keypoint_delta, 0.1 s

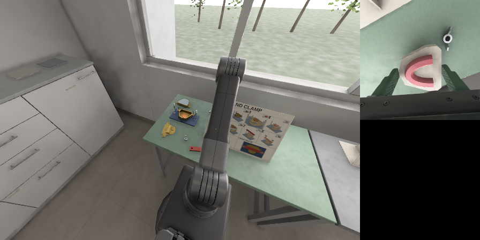R 347 649 746, 0 100 2, -71 -2 71, 83. Base. Camera 1564, 0 73 68, 100 0 0

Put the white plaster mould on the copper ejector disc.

R459470506486503518522492522 B500500500
